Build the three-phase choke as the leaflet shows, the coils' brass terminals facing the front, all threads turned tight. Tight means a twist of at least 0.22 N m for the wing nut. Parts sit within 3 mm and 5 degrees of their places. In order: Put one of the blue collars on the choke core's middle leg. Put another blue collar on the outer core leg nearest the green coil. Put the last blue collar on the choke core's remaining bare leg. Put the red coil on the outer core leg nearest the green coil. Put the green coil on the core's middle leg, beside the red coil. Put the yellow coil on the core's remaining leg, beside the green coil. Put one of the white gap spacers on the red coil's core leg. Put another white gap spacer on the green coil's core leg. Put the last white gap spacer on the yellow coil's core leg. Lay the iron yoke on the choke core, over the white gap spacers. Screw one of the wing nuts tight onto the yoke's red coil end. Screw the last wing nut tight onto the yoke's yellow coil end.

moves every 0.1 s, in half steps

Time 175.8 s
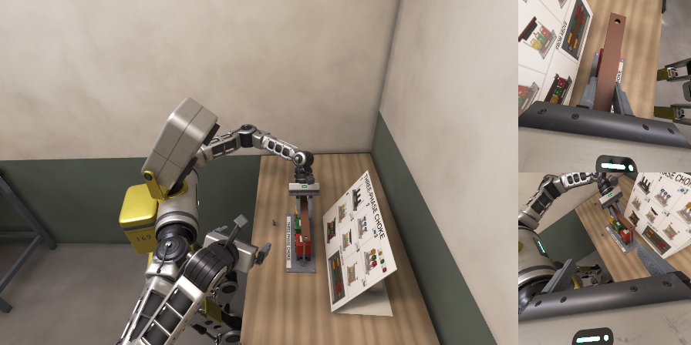C539 R483651367525558577591513461110e423665293 L528711435496578437400500507028e476668517

L492502502
L498502504
L499502502
L499502502
L500500500
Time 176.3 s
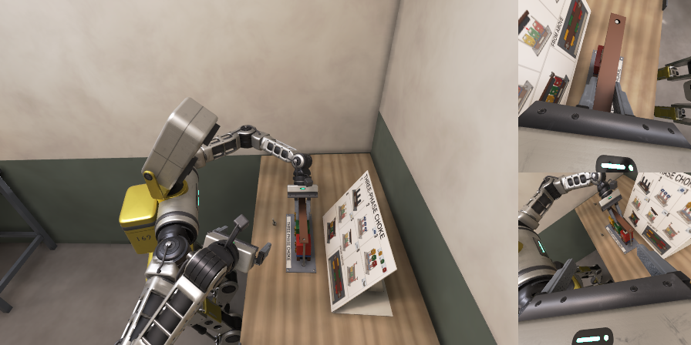C539 R483651367525558577591513460110e423665293 L527713435496578438400500507028e476670518

L500502500
L499504502
L499506502
L499504502
L499500502
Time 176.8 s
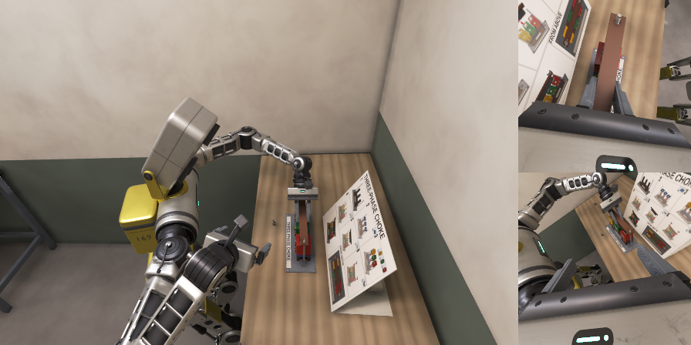C539 R483651367525558577591513460110e423665293 L527716435496578437400500507028e476671518

hold
hold
L498500499500500500510
L498500499501500498507
hold
hold
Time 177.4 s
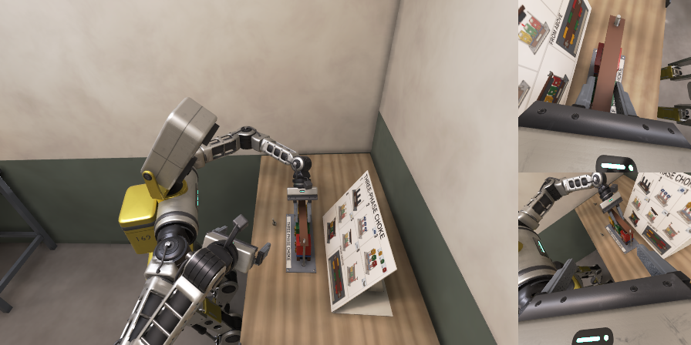C539 R483651367526558577591513460110e423665293 L527716434497578438400501507035e476671518

hold
hold
hold
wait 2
L500502500
L502504501
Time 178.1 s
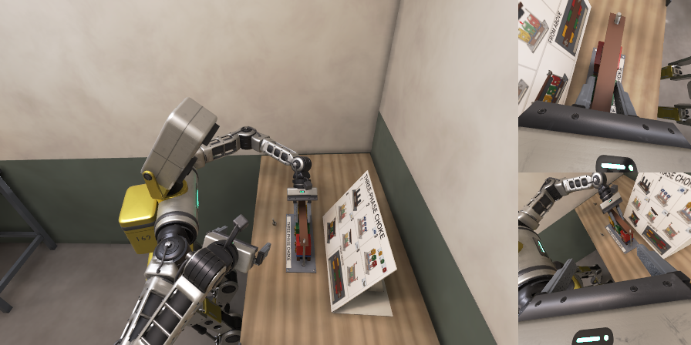C539 R483651367526558577591513460110e423665293 L527717435497578438400501507035e476671518

hold
hold
hold
L500484512
L502468529500498500500
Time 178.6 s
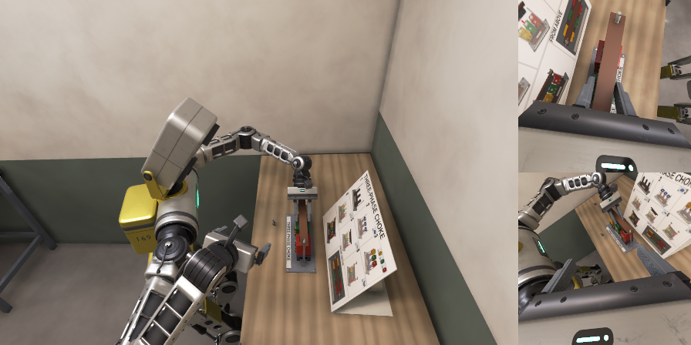C539 R483651367526558577591513460110e423665293 L527715437497578438400501507035e475671518

L505454549502490501500
L506448567504480502505
L510450585506464501500
L511460595511448501500
L513474596511436504500e441458552
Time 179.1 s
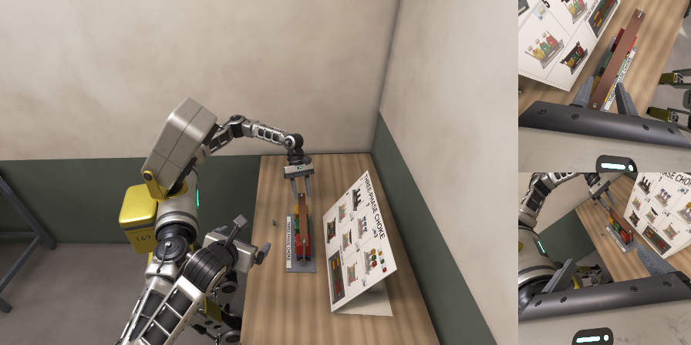C539 R483651367525558577591513461110e423665293 L530703458515582445403500474040e465663530

L512486594511428504500
L511498588512426507500
L509504583511426509500
L508508580509426512500
L506510581508426511500
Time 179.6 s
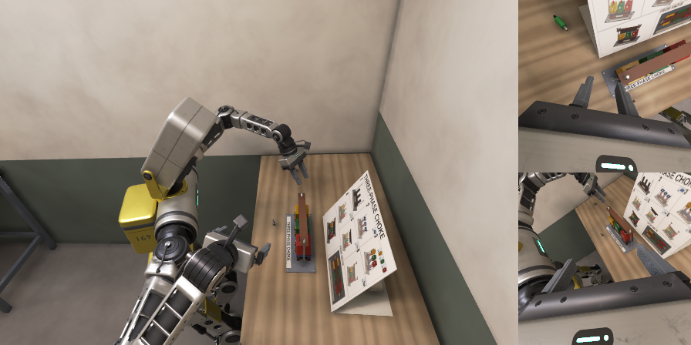C539 R483651367526558577591513460110e423665293 L532703481538588472442500419040e454656538

L504512580507424513500
L503514577506424515500
L501518576504426514500e500484496
L501520573501426514500
L499520572499424513500
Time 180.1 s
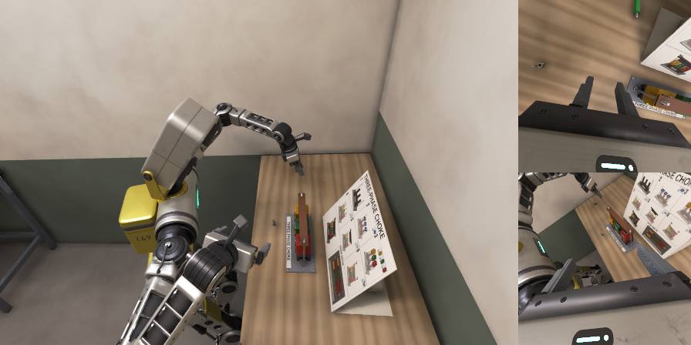C539 R483651367526558577591512461110e423665293 L533708502535594502508499400040e452652539

L497524571498426515500
L498526570497426514500
L497530567495426513500
L496532564494426511500
L497532563492426510500
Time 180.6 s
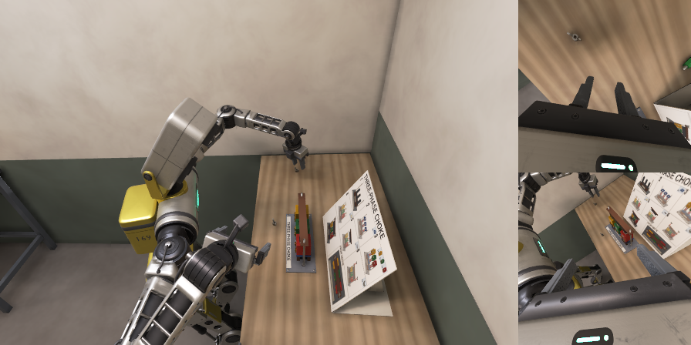C539 R483651367526558577591513460110e423665293 L532715520516597516570500429040e456654537

L496534562489426508500e513508493
L496536562489426508500
L498536561488426505500
L500538557488426505500
L500538557487426502500
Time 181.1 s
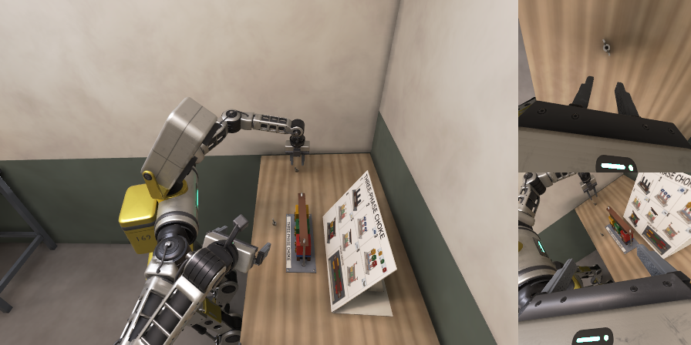C539 R483651367526558577591513460110e423665293 L532725536500600510600500491040e460659535

L500540557487428499500
L501544556488430498500
L501548551490436497500
L501546535495454497500
L500538521496474498500
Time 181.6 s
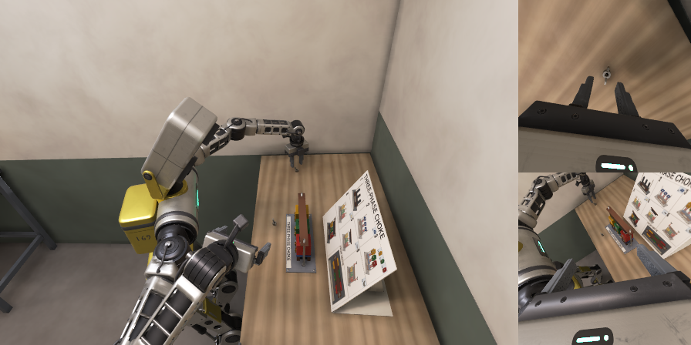C539 R483651367526558577591513460110e423665293 L532737549499600500590501545040e463668532

L501522510498490499500
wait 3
L500500500
hold
hold
L500508500
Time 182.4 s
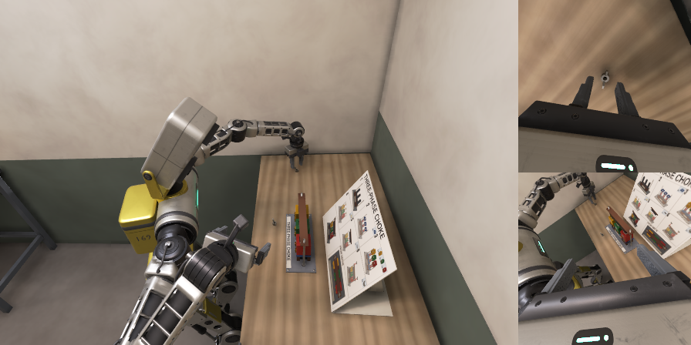C539 R483651367526558577591513460110e423665293 L532739550500600500588500547040e464670531

L500518500
L500526500500498500500
L502530501500498500492
L502526501
L500522500
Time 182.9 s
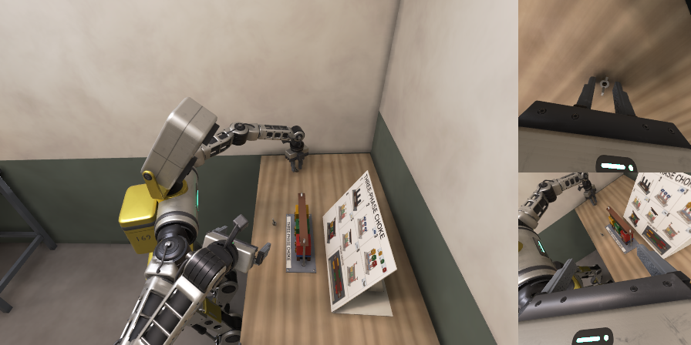C539 R483651367526558577591513460110e423665293 L532746550499600500588501547032e465673530

hold
L501504498
hold
L500500500501500498468
hold
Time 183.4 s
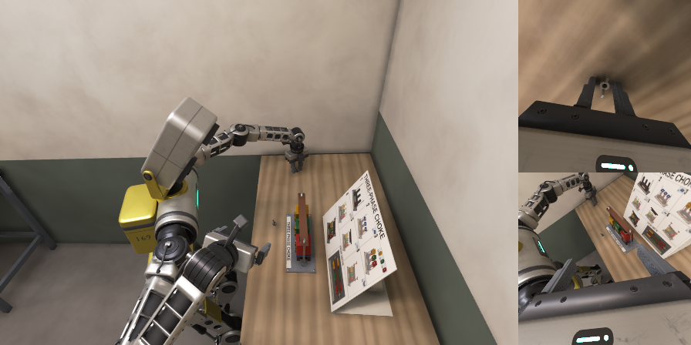C539 R483651367526558577591513460110e423665293 L532747549500600500588500547028e465674530

hold
hold
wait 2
L499490486500506500500
L498478467500512500500
L498462446500518500500
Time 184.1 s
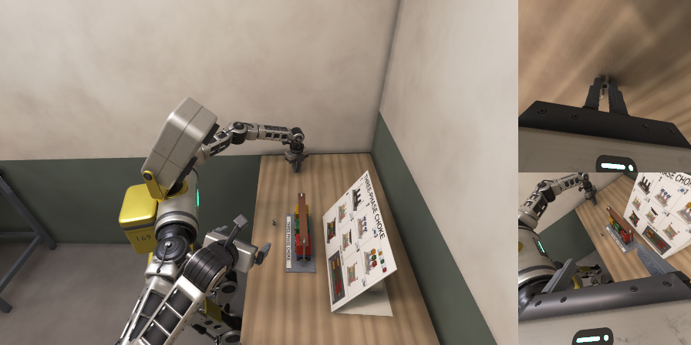C539 R483651367526558577591513460110e423665293 L532745546500600500590499543016e463672532

L498452428499524502500
L497444418499530502500
L496442413499532502500
L496440413498530499500
L496440411498530499500e503462495
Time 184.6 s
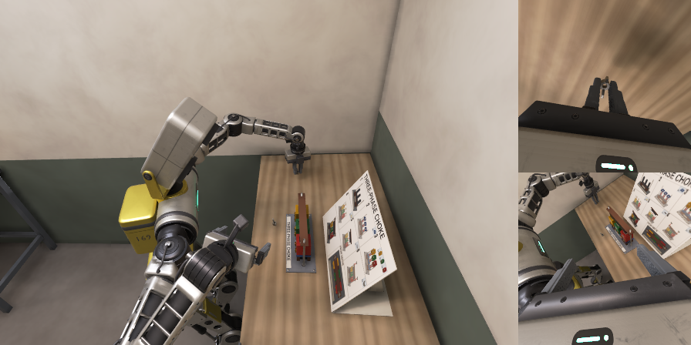C539 R483651367526558577591513461110e423665293 L531730525500600500598500518016e460663534

L496440411499532502500
L498442412499532502500
L498442412500532500500
L496440411500532500500
L496442411500532500500
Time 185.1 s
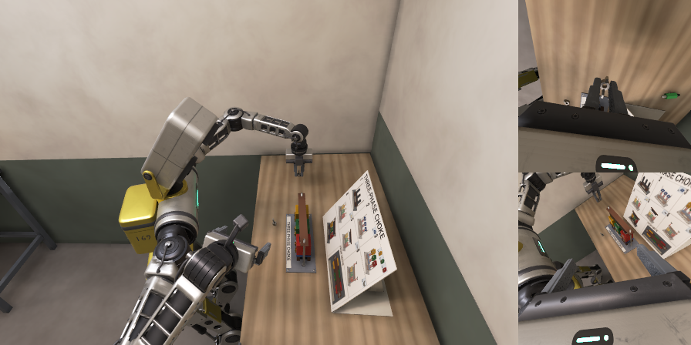C539 R483651367526558577591513461110e423665293 L530714501500600500599500488016e464654530

L496446411500530500500
L497452407497532501500
L497456402497532501500
L496466400500532500500
L497476398500532500500
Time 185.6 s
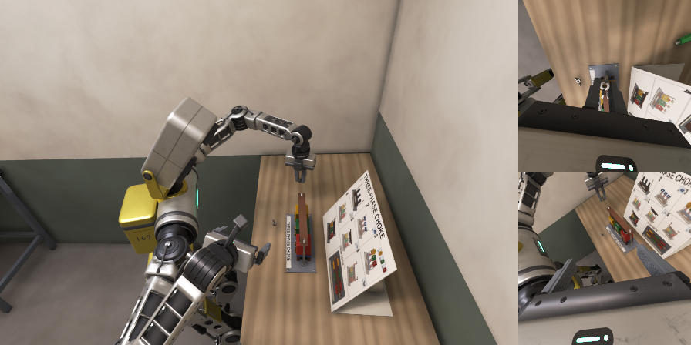C539 R483651367526558577591513460110e423665293 L529702475500600500591500460016e472648519

L495484397500532500500e533482440
L496490395500532500500
L496496395498532499500
L496502395498532499500
L496504395500532500500
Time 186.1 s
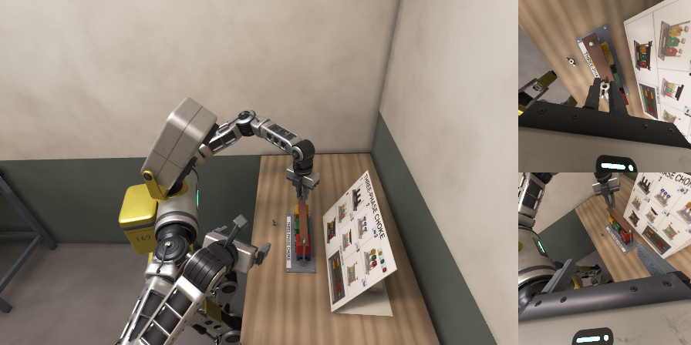C539 R483651367526558577591513460110e423665293 L528699447500600500575500434016e481646501

L497504393500530500500
L495502392498530499500
L495502397498530499500
L495502401500530500500
L497502407500528500500
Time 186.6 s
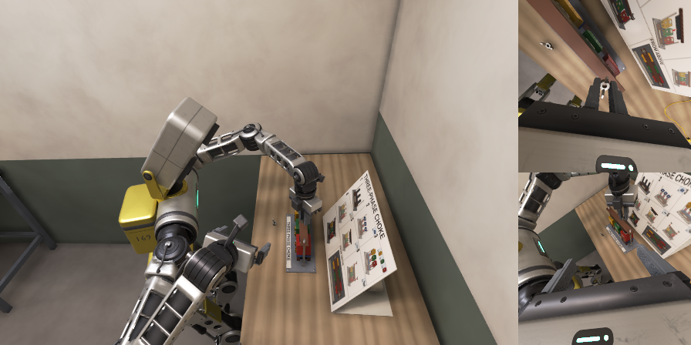C539 R483651367526558577591513460110e423665293 L527700418499600500553500415016e486647478

L498502426498522499500
L498502451498514499500
L499500477499508497500
hold
L502500501500500500500
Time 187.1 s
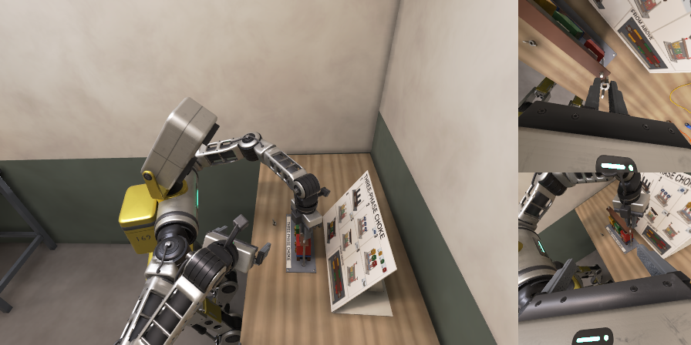C539 R483651367526558577591513461110e423665293 L526700407500600500542499409016e485649467

L502500501
hold
hold
hold
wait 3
L499510506
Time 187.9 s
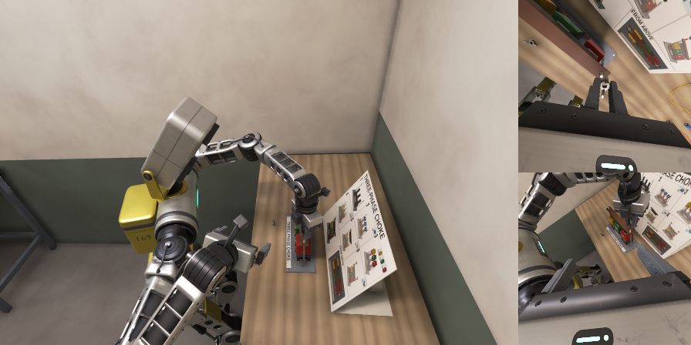C539 R483651367526558577591513460110e423665293 L526701407500600500542500409016e485649466

L496520511
L498524508
L499520502
L500514500
L498510499
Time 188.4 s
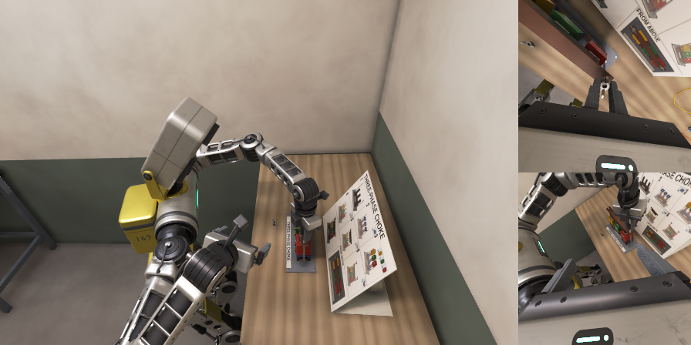C539 R483651367526558577591513460110e423665293 L526706408500600500542500409016e486651469

L500508500
L500506500
L500506500
L500508500
L500510500
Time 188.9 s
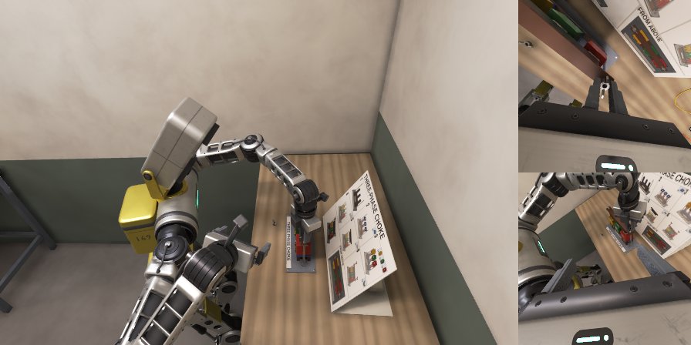C539 R483651367526558577591513460110e423665293 L526707408500600500542500409016e486652469

L500512500
L500514500
L502508501
hold
hold
hold
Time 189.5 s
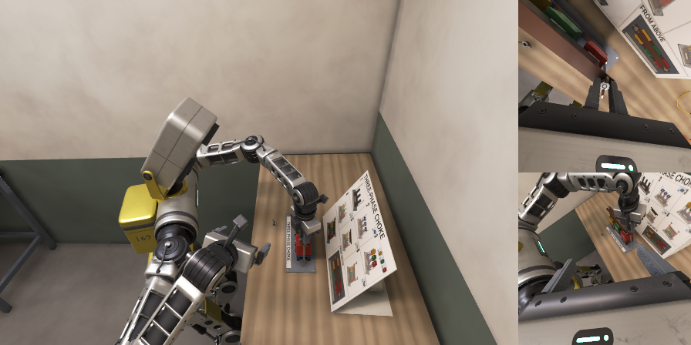C539 R483651367526558577591513460110e423665293 L525710408500600500542500409016e486653469

L502500501500548500500
L502500501500598500500
L502500501500618500500
L502500501498618499500
L502500501498618499500
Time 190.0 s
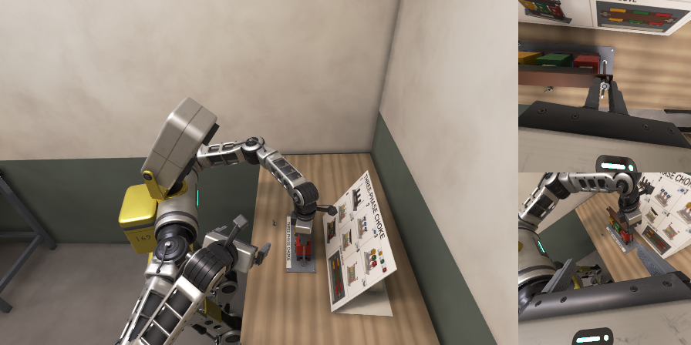C539 R483651367526558577591513460110e423665293 L525710408500600500466500406016e487655469

L502500501500620500500
L502500501500620500500
L502500501498618499500
L502500501498618499500
L502500501500620500500
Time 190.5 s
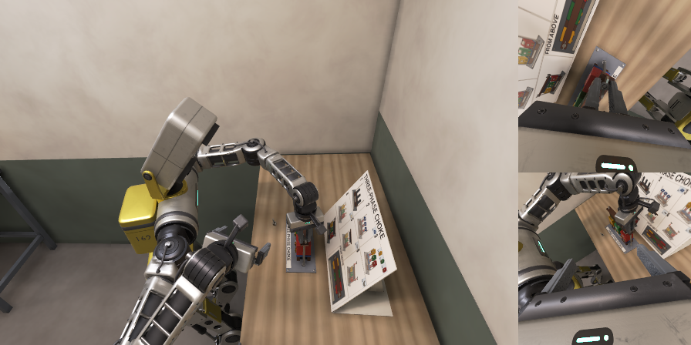C539 R483651367526558577591513460110e423665293 L525710408500600500401500488016e487657469

L502500501500620500500
L502500501500620500500
L502500501500618500500
L502500501498618499500
L502500501498620499500
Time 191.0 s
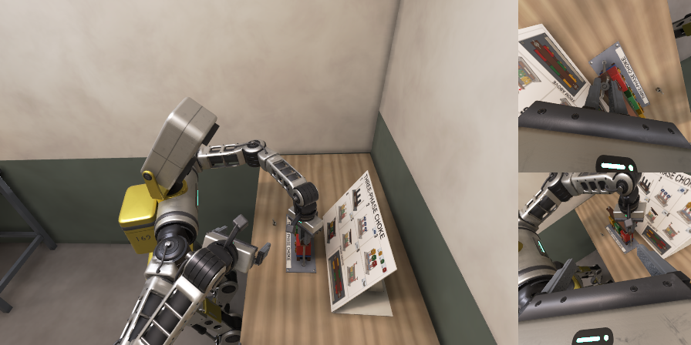C539 R483651367526558577591513460110e423665293 L525710408500600500445500583016e487658469

L502500501500620500500
L502500501500618500500
L503500499498618499500
L503500499498620499500
L503500499498612499500
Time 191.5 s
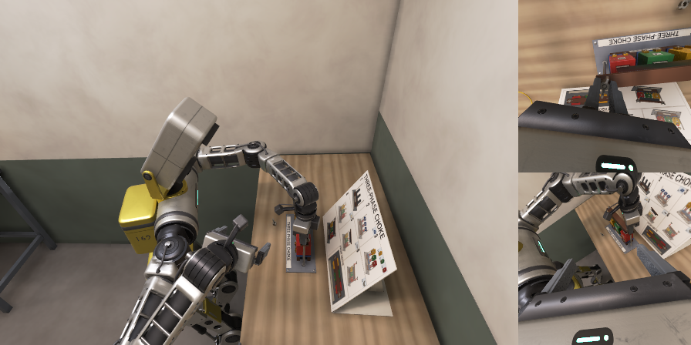C539 R483651367526558577591512460110e423665293 L525710408500600500550500587016e488659469

L503500499500570500500
L502500501500526500500
hold
hold
L503500499499448497530
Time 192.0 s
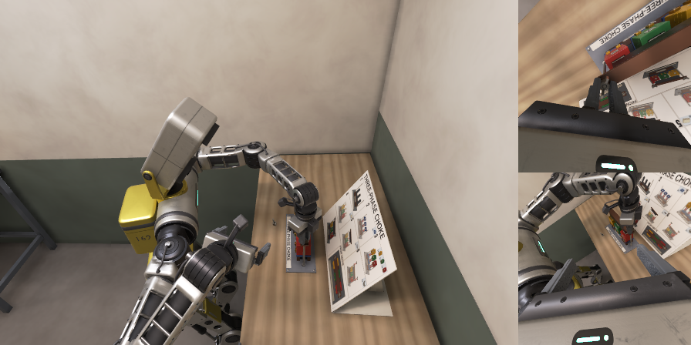C539 R483651367526558577591513460110e423665293 L525710408499600500575500566016e488660469

L503500499501400498500
L500500500500380500500
L498498499499380502500
L500498500500380500500
L500500500500380500500
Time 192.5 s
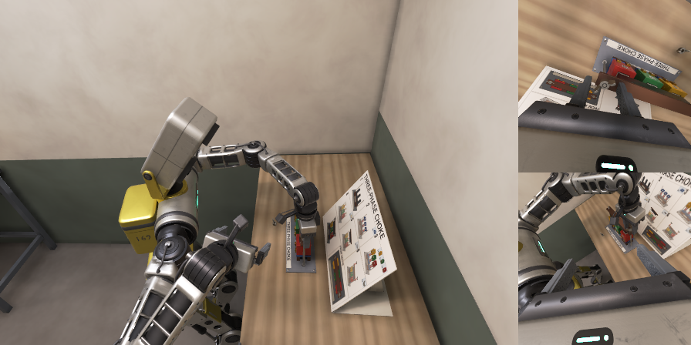C539 R483651367526558577591513460110e423665293 L526710408500600500481500598046e487659469

L500500500500380500500
L500500500500380500500
L500500500500380500500
L498500499500380500500
L500500500500378500500
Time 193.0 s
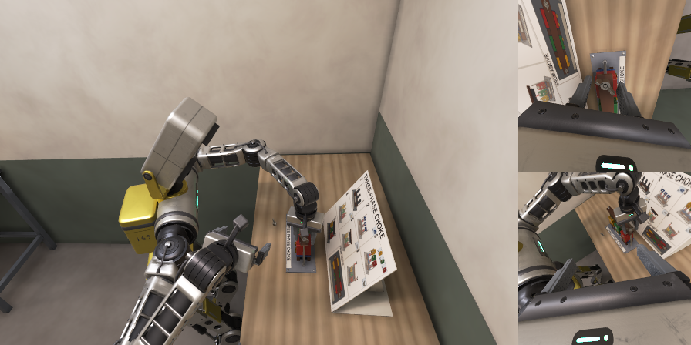C539 R483651367526558577591513460110e423665293 L526710408500600500404500526046e487657469

L500500500500378500500
L500500500500380500500
L500500500500380500500
L500498500500380500500e498486499
L500498500500380500500
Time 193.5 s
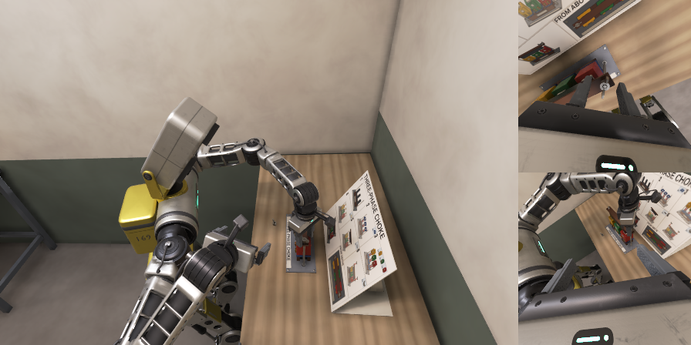C539 R483651367526558577591513460110e423665293 L526709408500600500435500424046e487655469

L500500500500380500500
L500500500500380500500
L500500500500380500500
L500500500500380500500
L500500500500380500500
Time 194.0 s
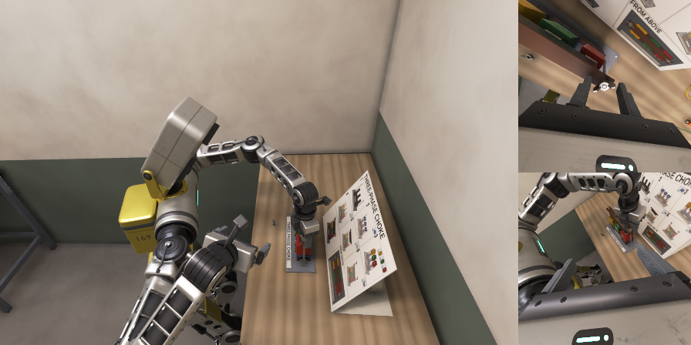C539 R483651367526558577591513460110e423665293 L526709408500600500539500408046e487653469

L500500500500380500500
L500500500500380500500
L500498500499380502500
L500500500499380502500
L500500500500388500500
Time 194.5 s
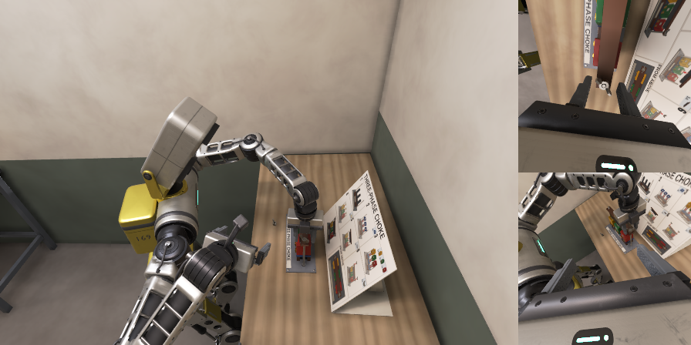C539 R483651367526558577591513460110e423665293 L526709408500600499600500495046e486650469

L500500500500428500500
hold
hold
L500500500500500500500
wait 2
L500500500500502500460
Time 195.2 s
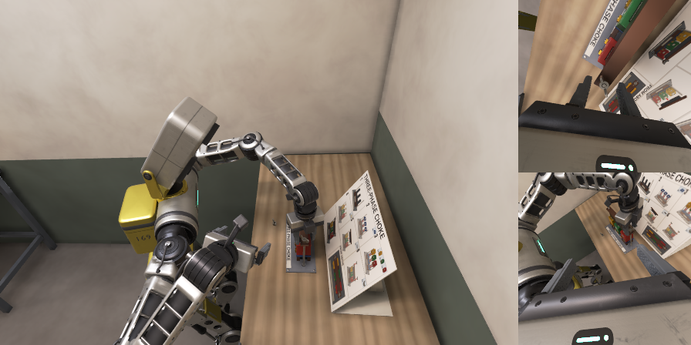C539 R483651367526558577591513460110e423665293 L526709408500600500596500527046e486649468

L500500500500502500460
L500500500500502500468
L502500501500510500500
L502500501500550500500
L502500501500592500500
